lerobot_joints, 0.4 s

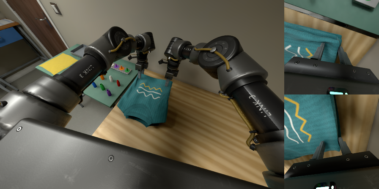R joints 97 -14 -141 42 -55 47 77, 637 -39 899, -10 2 -100, 98 -18 -10, 45. L joints 95 -5 -145 37 -59 49 -139, 669 167 895, -10 2 -99, 98 -17 -10, 45. Torso joints 743. Base. Head 14 54. Camera 121 18 1429, 56 14 -81, 25 -97 0
{"right_j1.pos": 96.8, "right_j2.pos": -14.1, "right_j3.pos": -141.2, "right_j4.pos": 42.3, "right_j5.pos": -54.8, "right_j6.pos": 47.0, "right_j7.pos": 76.7, "right_grip.pos": 41, "left_j1.pos": 94.8, "left_j2.pos": -5.2, "left_j3.pos": -145.1, "left_j4.pos": 37.0, "left_j5.pos": -59.3, "left_j6.pos": 48.9, "left_j7.pos": -139.1, "left_grip.pos": 41, "t1.pos": 743.1, "forward.pos": 0.0, "left.pos": 0.0, "turn_left.pos": 0.0, "pan.pos": 14.4, "tilt.pos": 54.4}

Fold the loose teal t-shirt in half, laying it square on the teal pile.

{"right_j1.pos": 97.0, "right_j2.pos": -14.1, "right_j3.pos": -141.0, "right_j4.pos": 42.4, "right_j5.pos": -54.8, "right_j6.pos": 45.9, "right_j7.pos": 76.9, "right_grip.pos": 41, "left_j1.pos": 95.0, "left_j2.pos": -4.7, "left_j3.pos": -144.0, "left_j4.pos": 37.4, "left_j5.pos": -59.0, "left_j6.pos": 47.4, "left_j7.pos": -138.9, "left_grip.pos": 41, "t1.pos": 743.2, "forward.pos": -0.1, "left.pos": 0.0, "turn_left.pos": 0.0, "pan.pos": 14.3, "tilt.pos": 54.4}
